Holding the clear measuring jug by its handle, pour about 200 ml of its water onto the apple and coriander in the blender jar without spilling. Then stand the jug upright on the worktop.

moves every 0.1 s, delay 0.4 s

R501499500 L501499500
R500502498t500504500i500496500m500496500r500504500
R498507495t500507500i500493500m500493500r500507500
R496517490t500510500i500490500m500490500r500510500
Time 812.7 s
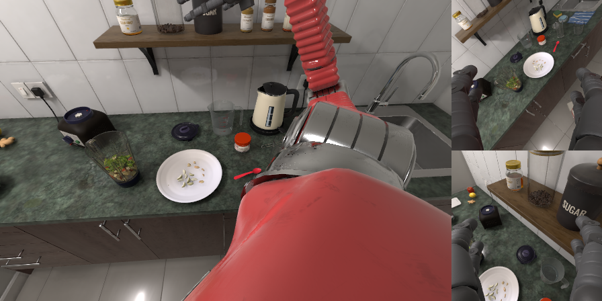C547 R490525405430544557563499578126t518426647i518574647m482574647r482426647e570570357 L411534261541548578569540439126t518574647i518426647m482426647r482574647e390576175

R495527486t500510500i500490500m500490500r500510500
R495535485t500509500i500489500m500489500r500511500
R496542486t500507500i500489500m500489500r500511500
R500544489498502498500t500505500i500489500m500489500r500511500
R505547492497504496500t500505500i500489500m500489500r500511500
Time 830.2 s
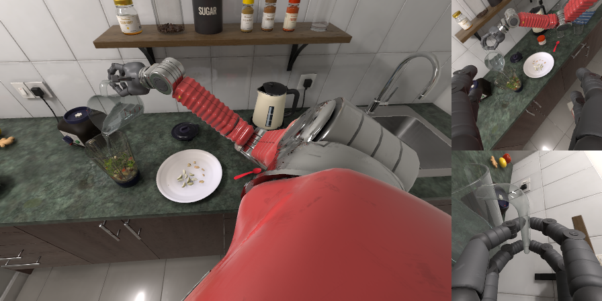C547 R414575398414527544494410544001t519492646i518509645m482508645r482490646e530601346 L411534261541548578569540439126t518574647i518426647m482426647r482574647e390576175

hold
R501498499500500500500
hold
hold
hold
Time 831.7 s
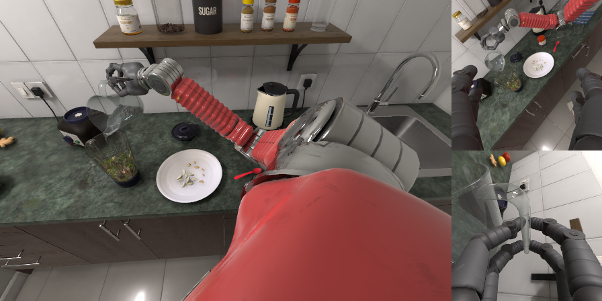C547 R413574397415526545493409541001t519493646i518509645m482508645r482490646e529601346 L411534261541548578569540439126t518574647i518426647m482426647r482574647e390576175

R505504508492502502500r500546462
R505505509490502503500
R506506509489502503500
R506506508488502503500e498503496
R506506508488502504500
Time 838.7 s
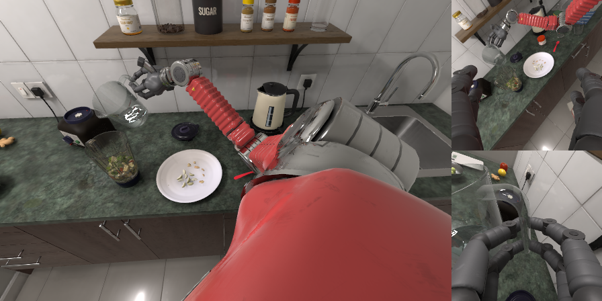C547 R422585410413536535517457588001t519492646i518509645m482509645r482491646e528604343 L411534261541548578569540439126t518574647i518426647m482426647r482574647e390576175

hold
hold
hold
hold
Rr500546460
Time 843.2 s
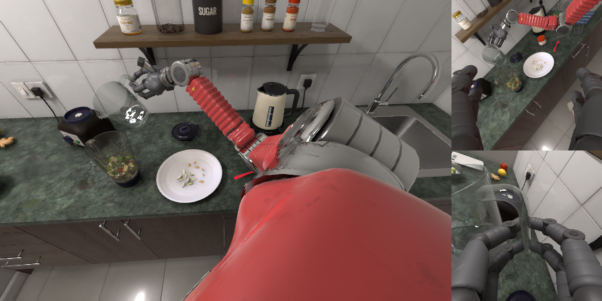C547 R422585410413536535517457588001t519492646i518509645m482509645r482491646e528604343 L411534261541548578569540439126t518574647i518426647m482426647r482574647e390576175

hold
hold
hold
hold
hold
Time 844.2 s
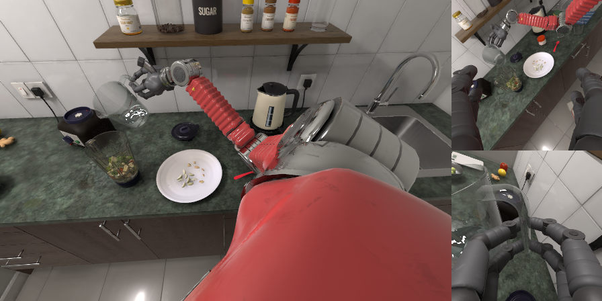C547 R422585410413536535517457588001t519493646i518509645m482509645r482491646e528604343 L411534261541548578569540439126t518574647i518426647m482426647r482574647e390576175

hold
hold
hold
hold
hold
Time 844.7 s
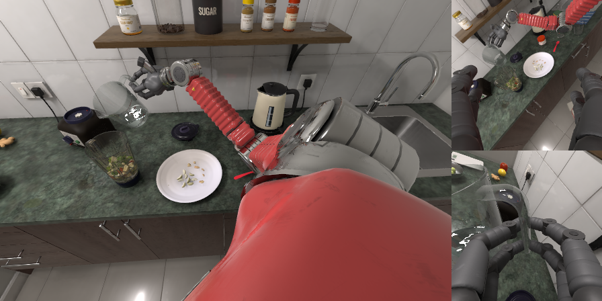C547 R422585410413536535517457588001t518492646i518509645m482509645r482491646e528604343 L411534261541548578569540439126t518574647i518426647m482426647r482574647e390576175

hold
R501497499501499500500
R500497498502499500500
R499497498504499499500
R498497497506499498500
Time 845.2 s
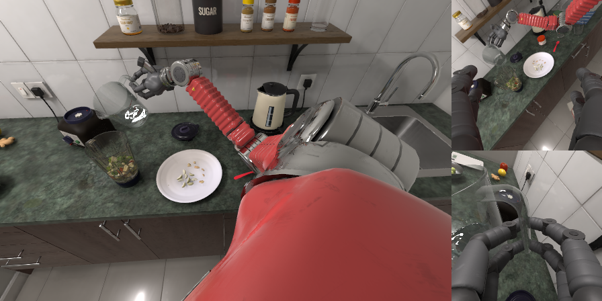C547 R422585410413536535517457588001t518492646i518509645m482509645r482491646e528604343 L411534261541548578569540439126t518574647i518426647m482426647r482574647e390576175

R497496496508498497500
R496496495510497497500e500500501
R496494495511497497500e499500501
R495493494510498497500
R495490494510498497500
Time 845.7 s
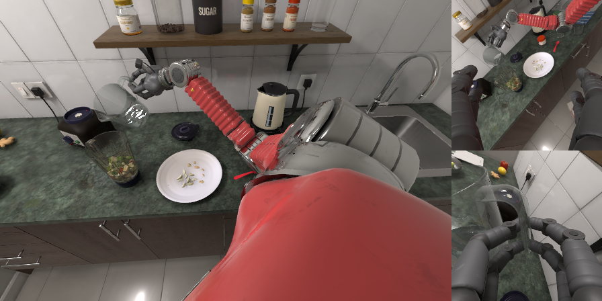C547 R421585409414536536513447584001t518492646i518509645m482509645r482491646e529603344 L411534261541548578569540439126t518574647i518426647m482426647r482574647e390576175

R495491492510497497500
R496491491511497497500
R496491491511498497500
R496490491511498497500
R496490491510497497500
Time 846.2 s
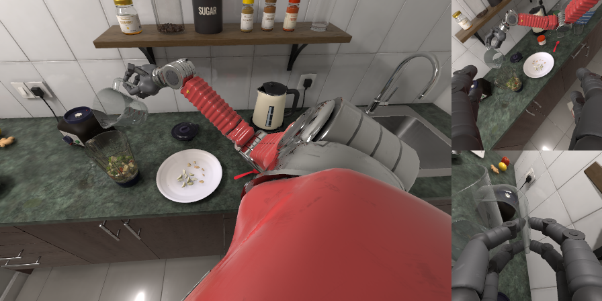C547 R418582407414534539507432573001t518492646i518509645m482509646r482491646e529603344 L411534261541548578569540439126t518574647i518426647m482426647r482574647e390576175

R496490491509497498500
R497491492508498498500
R498493494507499498500e498501498
R499493494506499499500
R498494494505499499500
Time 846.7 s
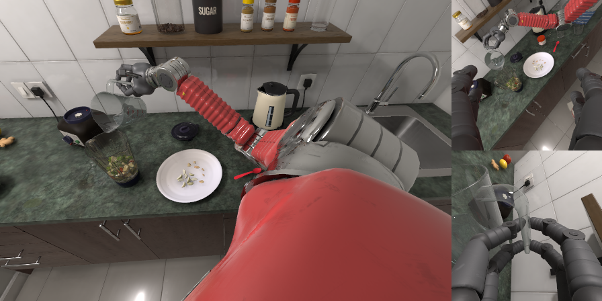C547 R415578402414530541498418557001t518493646i518509645m482509646r482491646e530601346 L411534261541548578569540439126t518574647i518426647m482426647r482574647e390576175

R499495494504499499500
R499494494505499499500
R500494493505500499500
R500494493505500499500
R500494493505500499500
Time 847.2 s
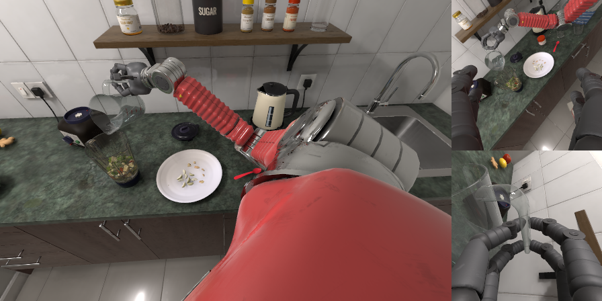C547 R414576399414528543495412548001t518493646i518509645m482509646r482491646e529601346 L411534261541548578569540439126t518574647i518426647m482426647r482574647e390576175

R500494494504500499500
R500495496503500500500
R500496498
hold
R501498499
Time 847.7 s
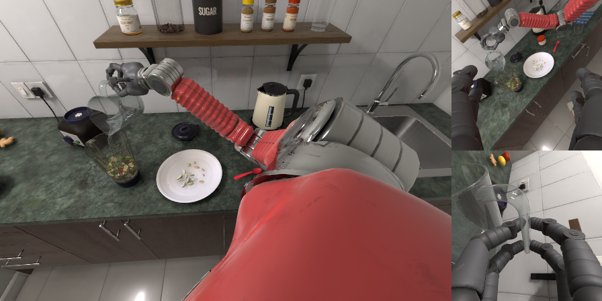C547 R413574396415526545493408539001t518493646i518509645m482509646r482491646e529601346 L411534261541548578569540439126t518574647i518426647m482426647r482574647e390576175

hold
R502499501498500500500
R502501503496500501500
R503503507493500502500
R503505509491500502500
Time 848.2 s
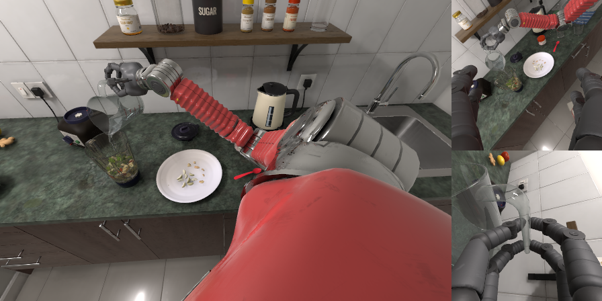C547 R413573396415525546493408538001t518493646i518509645m482509646r482491646e529601346 L411534261541548578569540439126t518574647i518426647m482426647r482574647e390576175

R505505511489501503500
R507506511488502503500t501534476i500455463
R507508510488503503500e498504496
R507508509488503503500e497505495
R507507509487503504500
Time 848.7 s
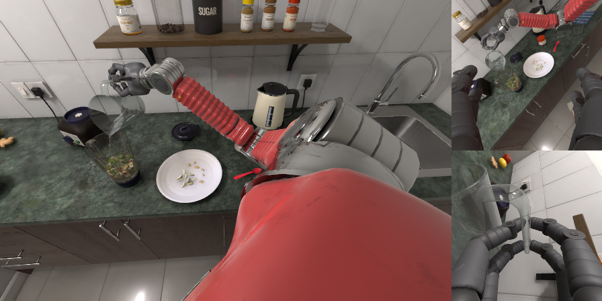C547 R414576399414528543495412548001t518493646i518509645m482509646r482491646e530601346 L411534261541548578569540439126t518574647i518426647m482426647r482574647e390576175

R507505509487503504500
R507505508487503504500
R508505508488503504500
R508505507488503504500
R507505505487503504500
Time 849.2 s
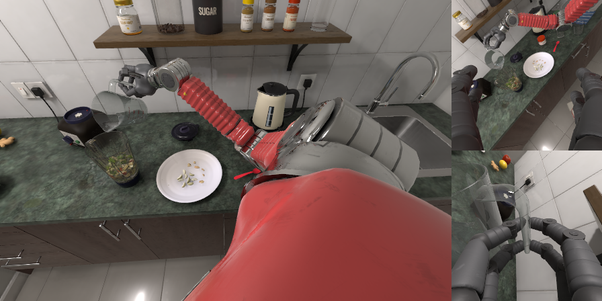C547 R417581405414532540503425566001t519493646i518509645m482509645r482491646e529602345 L411534261541548578569540439126t518574647i518426647m482426647r482574647e390576175

R508503505487503504500
R509502506488503505500e498504496
R512504509488505505500e499506494
R514508511488506505500e501507493
R513510511489506506500e501506492
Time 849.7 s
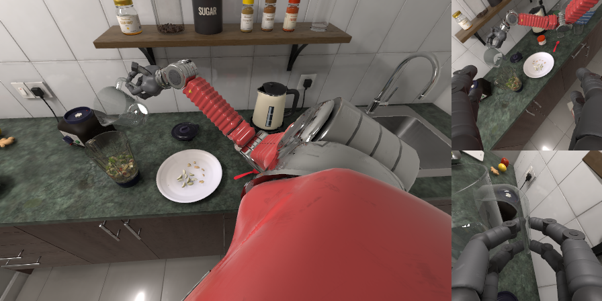C547 R421585409414536537512444582001t519493646i518509645m482509645r482491646e529603344 L411534261541548578569540439126t518574647i518426647m482426647r482574647e390576175

R510513511489506507500e499507491
R507517510488506506500e497508491
R505520510488506506500e495508491
R503522509488506506500e493507490
R501523508488506506500e492507490
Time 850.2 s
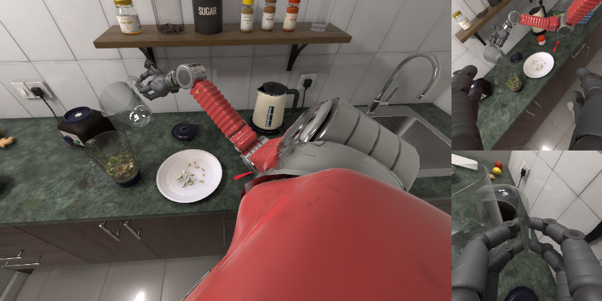C547 R426589414414535538524462589001t519493646i518509645m482509646r482491646e529606341 L411534261541548578569540439126t518574647i518426647m482426647r482574647e390576175

R500525507488507506500e491507490
R499527507488507506500e490507489
R497529506488506506500e489506489
R497530505488506506500e489505490
R497531504490505505500e491505491
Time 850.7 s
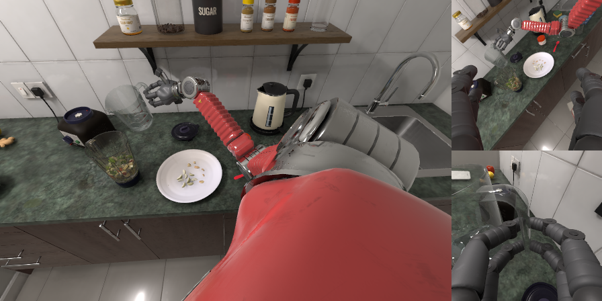C547 R427603420415534540538486592001t519493646i518509645m482509645r482491646e526610336 L411534261541548578569540439126t518574647i518426647m482426647r482574647e390576175

R497533503492504504500t500534477m500457469e492504492
R498532502495503503500e494503494
R499529501e497502496
R500521500e498501498
R501513499
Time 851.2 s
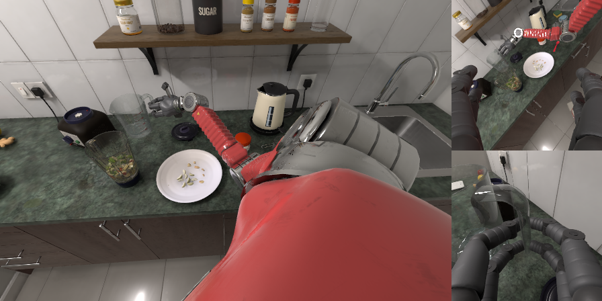C547 R425620423416534542547507588001t519492646i518509645m482509645r482491646e521613331 L411534261541548578569540439126t518574647i518426647m482426647r482574647e390576175

R501505499
hold
hold
hold
hold
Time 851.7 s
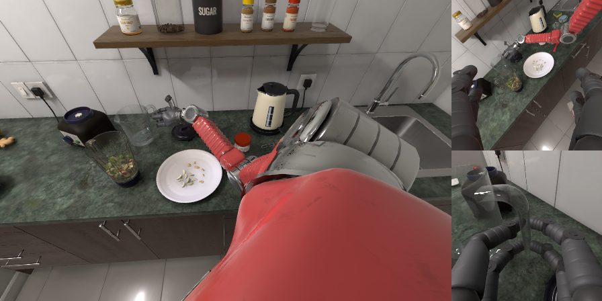C547 R425631423416534543548508587001t519492646i518509645m482509645r482491646e520613329 L411534261541548578569540439126t518574647i518426647m482426647r482574647e390576175

R501497499499500501500
hold
hold
hold
hold
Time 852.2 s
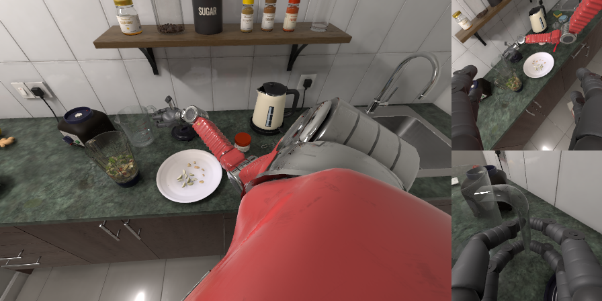C547 R425631423416534543548508587001t519492646i518509645m482509645r482491646e520613329 L411534261541548578569540439126t518574647i518426647m482426647r482574647e390576175

hold
hold
hold
hold
hold
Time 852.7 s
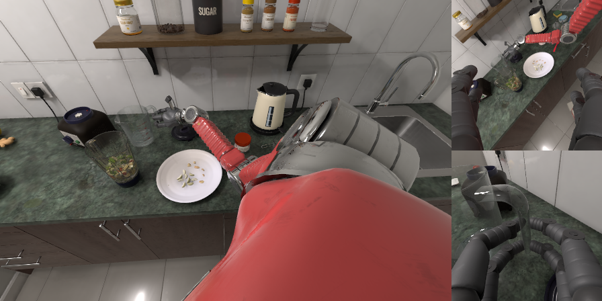C547 R425631423416534542548509587001t519492646i518509645m482509645r482491646e520613329 L411534261541548578569540439126t518574647i518426647m482426647r482574647e390576175

hold
hold
hold
hold
R501502500
